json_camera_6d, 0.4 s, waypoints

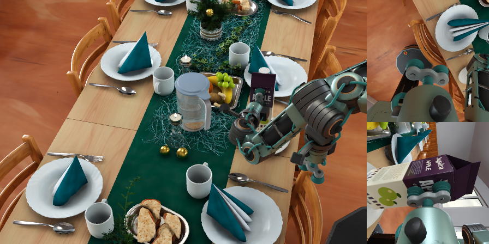R 253 -78 1735, 41 -57 71, -6 -79 -60, 0. L 316 124 1322, 1 70 71, -51 -61 61, 40. Camera 1390, -1 -70 -71
{"right": {"position": [0.253, -0.078, 1.735], "rotation": [-0.910, -0.204, 0.362, -0.063, -0.795, -0.604], "gripper": 0.000}, "left": {"position": [0.316, 0.124, 1.322], "rotation": [-0.860, 0.371, -0.350, -0.510, -0.606, 0.611], "gripper": 0.040}}

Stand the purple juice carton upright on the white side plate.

{"right": {"position": [0.268, -0.055, 1.754], "rotation": [-0.875, -0.248, 0.416, -0.064, -0.792, -0.607], "gripper": 0.000}, "left": {"position": [0.317, 0.124, 1.321], "rotation": [-0.860, 0.370, -0.351, -0.510, -0.606, 0.610], "gripper": 0.040}}
